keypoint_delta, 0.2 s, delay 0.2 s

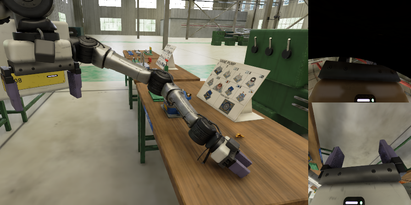R -203 125 349, 0 100 0, -72 0 -70, 94. L 302 412 498, 73 50 -46, 54 0 84, 39. Camera 1256, 1 36 93, 100 -2 0

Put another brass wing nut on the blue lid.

R500500500 L499486501479500469521500534
